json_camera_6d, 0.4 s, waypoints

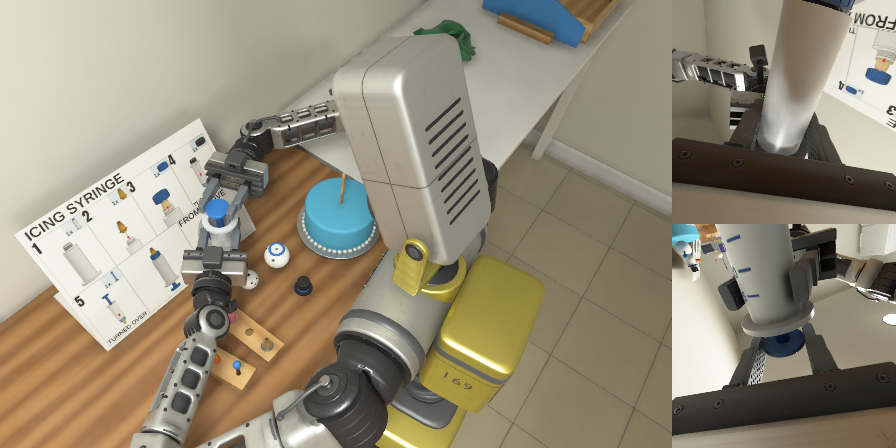R -214 -27 973, -25 72 -65, 96 24 -10, 42. L -217 0 1025, 0 -82 57, -100 -4 -5, 45. Base. Camera 1915, 6 -61 -79
{"right": {"position": [-0.214, -0.027, 0.973], "rotation": [-0.084, 0.655, 0.751, 0.964, 0.243, -0.104], "gripper": 0.042}, "left": {"position": [-0.217, 0.000, 1.025], "rotation": [-0.058, 0.568, 0.821, -0.998, -0.036, -0.046], "gripper": 0.045}, "base": [0.000, 0.000, 0.000]}

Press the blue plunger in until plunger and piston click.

{"right": {"position": [-0.214, -0.034, 0.964], "rotation": [-0.077, 0.641, 0.764, 0.964, 0.243, -0.107], "gripper": 0.032}, "left": {"position": [-0.217, -0.004, 1.021], "rotation": [-0.059, 0.559, 0.827, -0.998, -0.037, -0.046], "gripper": 0.035}, "base": [0.000, 0.000, 0.000]}
